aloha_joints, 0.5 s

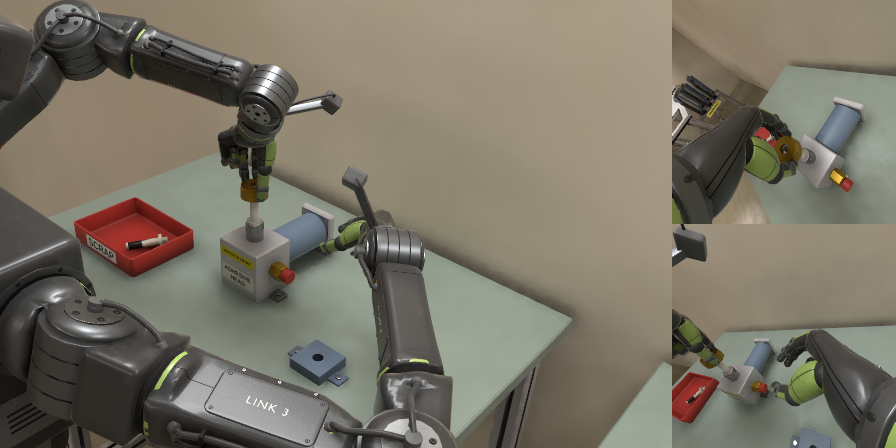R joints 72 70 -67 115 -86 35 -121, 491 -159 177, 0 82 -57, 100 1 0, 32, tips 15 23 124, 23 70 125, 7 70 125, -10 40 66, -21 39 60. L joints 121 0 -110 77 97 -106 129, 500 23 195, -1 2 -100, -46 -89 -1, 36, tips 15 -20 124, 24 -70 126, 6 -72 125, -10 -43 56, -22 -42 51. Torso joints 364. Base. Camera -224 -738 755, 66 54 -51, 65 -76 5
[2.104, 0.000, -1.911, 1.342, 1.686, -1.851, 2.260, 0.38, 0.015, -0.020, 0.124, 0.024, -0.070, 0.126, 0.006, -0.072, 0.125, -0.010, -0.043, 0.056, -0.022, -0.042, 0.051, 1.252, 1.226, -1.173, 2.009, -1.509, 0.607, -2.104, 0.33, 0.015, 0.023, 0.124, 0.023, 0.070, 0.125, 0.007, 0.070, 0.125, -0.010, 0.040, 0.066, -0.021, 0.039, 0.060, 0.364, 0.000, 0.000, 0.000]

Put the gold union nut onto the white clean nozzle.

[2.091, 0.001, -1.916, 1.355, 1.679, -1.843, 2.275, 0.23, 0.016, -0.041, 0.119, 0.022, -0.060, 0.123, 0.006, -0.062, 0.122, -0.010, -0.042, 0.056, -0.021, -0.041, 0.051, 1.251, 1.224, -1.174, 2.009, -1.512, 0.606, -2.102, 0.33, 0.015, 0.024, 0.124, 0.023, 0.070, 0.125, 0.007, 0.070, 0.125, -0.010, 0.040, 0.065, -0.021, 0.040, 0.059, 0.364, 0.000, 0.000, 0.000]
